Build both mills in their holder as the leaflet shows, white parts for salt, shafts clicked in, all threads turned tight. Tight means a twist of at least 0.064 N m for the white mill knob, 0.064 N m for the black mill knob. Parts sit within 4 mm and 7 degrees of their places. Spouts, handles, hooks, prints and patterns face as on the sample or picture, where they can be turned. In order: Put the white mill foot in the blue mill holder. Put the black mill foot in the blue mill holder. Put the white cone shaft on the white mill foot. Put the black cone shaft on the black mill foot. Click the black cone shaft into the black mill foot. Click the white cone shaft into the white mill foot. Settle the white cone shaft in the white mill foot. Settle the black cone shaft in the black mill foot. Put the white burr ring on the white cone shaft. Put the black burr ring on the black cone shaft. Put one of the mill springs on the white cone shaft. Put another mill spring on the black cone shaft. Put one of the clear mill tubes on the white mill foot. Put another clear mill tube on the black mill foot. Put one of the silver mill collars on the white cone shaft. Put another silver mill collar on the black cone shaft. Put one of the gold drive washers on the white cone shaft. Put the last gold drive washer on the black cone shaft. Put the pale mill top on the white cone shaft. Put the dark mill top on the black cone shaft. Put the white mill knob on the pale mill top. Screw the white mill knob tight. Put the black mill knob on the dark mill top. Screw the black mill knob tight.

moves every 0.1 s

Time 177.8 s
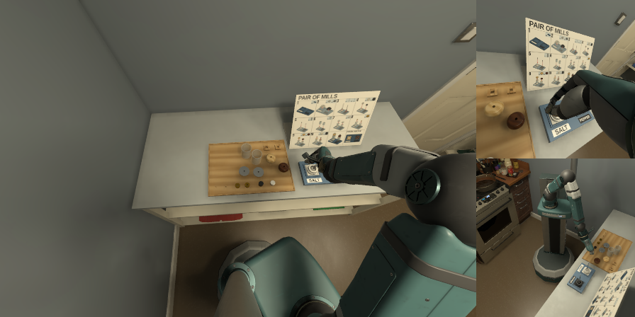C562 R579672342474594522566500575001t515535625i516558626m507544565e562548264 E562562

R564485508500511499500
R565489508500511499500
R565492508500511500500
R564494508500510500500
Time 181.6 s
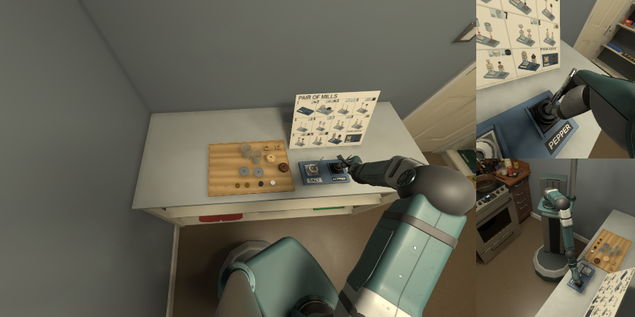C562 R628703350481594528584500555001t515535625i516558626m507544565e590580276 E562562

R500501499
hold
hold
Rt500506498i501494498
Rt500502499i500498499
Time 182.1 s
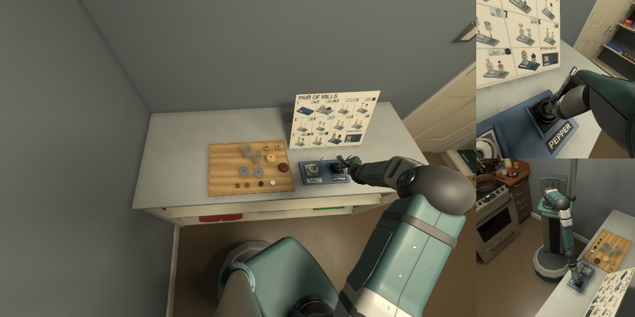C562 R628703350481594528584500555001t515535625i516558626m507544565e590580276 E562562

Rt500499500i500501500
Rt500497500i500503500
Rt500495500i499505500
Rt500492499i499508499m500500502
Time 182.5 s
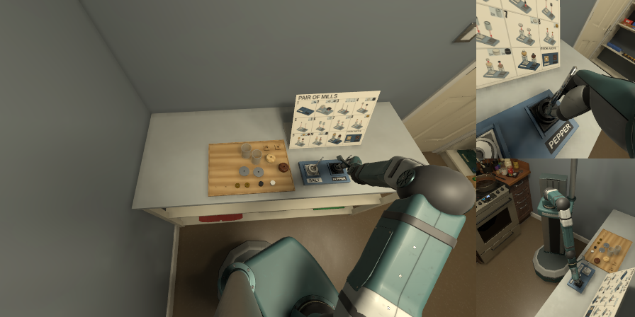C562 R628703350481594528584500555005t515532625i516561626m507544565e590580276 E562562

Rt500495500i499505500
Rm500499507
R500499500
R500493500t500501500i500499500
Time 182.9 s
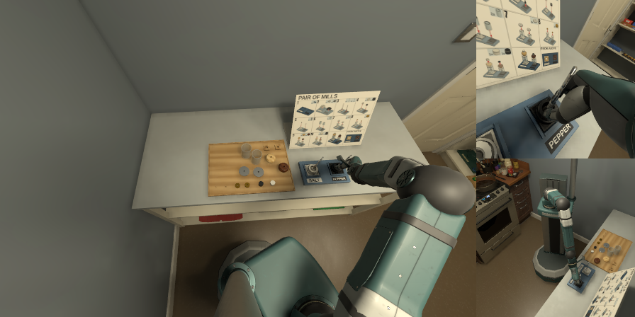C562 R628703350481594528584500555013t515527625i515566626m507543571e590580276 E562562

R500484500m499500502
R500472500m499500502
R500463500
R500458500m500501502
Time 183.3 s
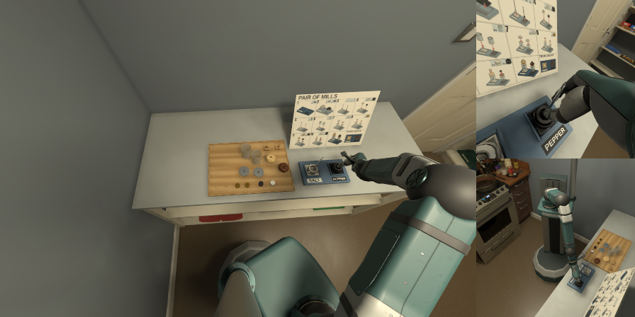C562 R628692350481594528584500555011t515528625i515566626m506543573e588572273 E562562

R500458500
R498459501
R493461502499498500500
R475475507498493499500
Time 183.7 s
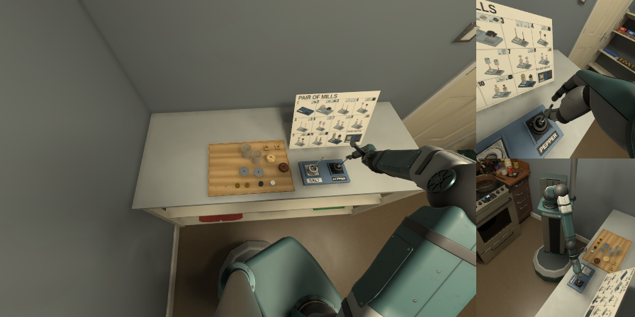C562 R627675350481594528583500555012t515528625i515566626m506544574e584561267 E562562

R458491512497488497500
R448502516497485497500
R445506516497484496500
R444507516497484496500
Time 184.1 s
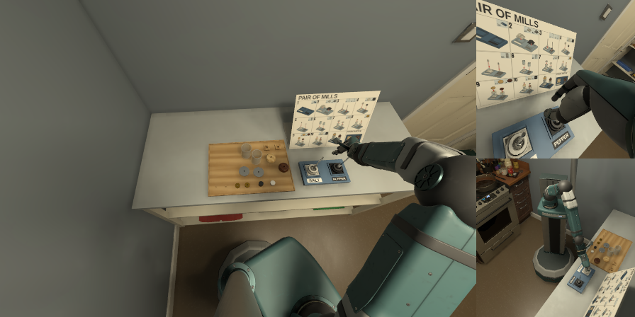C562 R608674355481596520571499571012t515528625i515566626m506544574e575558269 E562562

R443507516497484497500
R442507516497484497500
R443507516498484496500
R443507516498483496500
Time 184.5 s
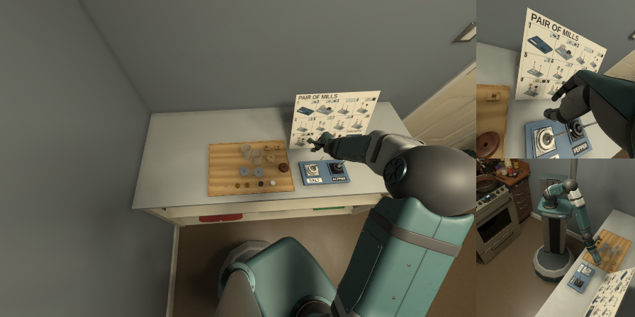C562 R584677361483598512552499585012t515528625i515566626m506544574e566559274 E562562

R443507516498483496500
R442507516498484496500
R442507516498484496500
R442507515499484496500
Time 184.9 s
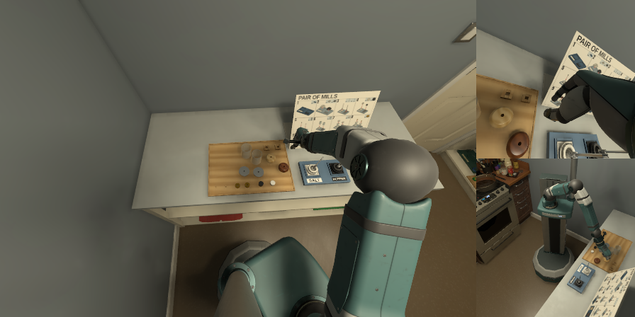C562 R561680367487599505530499596012t515528625i515566626m506544574e556562278 E562562

R442507515499484496500
R442506515499484496500
R443507515499484496500
R443506515499484496500
